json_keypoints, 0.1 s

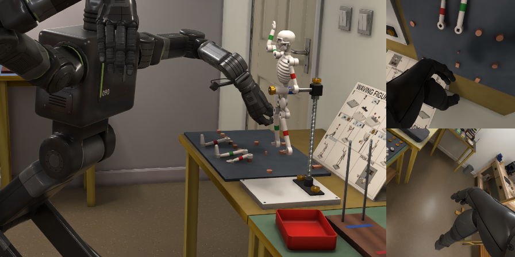R 406 -457 428, 0 0 -100, 50 -86 0, 96, tips 15 -12 123, 21 106 124, 4 106 125, -13 107 122, -28 104 102. L 399 483 138, 29 86 -42, -40 50 77, 29, tips 15 -25 125, 23 -69 125, 6 -69 125, -10 -40 66, -22 -39 59. Base. Camera 1025 -1501 617, -40 88 -25, 91 42 3
{"right": {"points": [406.1, -457.5, 548.2, 377.0, -406.9, 428.5, 435.3, -507.2, 428.0], "thumb": [15.0, -12.0, 123.1], "index": [21.1, 105.7, 124.2], "middle": [4.0, 106.3, 125.3], "ring": [-12.5, 106.7, 121.6], "little": [-28.1, 104.4, 102.2]}, "left": {"points": [364.9, 379.9, 188.1, 389.4, 495.8, 156.9, 409.2, 471.1, 119.4], "thumb": [14.8, -24.8, 124.5], "index": [23.4, -68.6, 125.1], "middle": [6.2, -69.1, 125.3], "ring": [-9.9, -40.1, 65.8], "little": [-21.6, -39.1, 59.3]}, "base": [0.0, 0.0, 0.000]}

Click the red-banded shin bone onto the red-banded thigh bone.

{"right": {"points": [405.7, -457.3, 548.5, 376.6, -406.7, 428.6, 434.9, -507.0, 428.3]}, "left": {"points": [345.4, 398.4, 196.2, 357.7, 506.1, 139.1, 379.5, 475.7, 107.5], "thumb": [14.8, -25.0, 123.9], "index": [23.3, -68.9, 125.1], "middle": [6.2, -69.3, 125.3], "ring": [-10.0, -40.2, 65.3], "little": [-21.4, -39.1, 59.4]}, "base": [-0.1, -0.2, 0.000]}
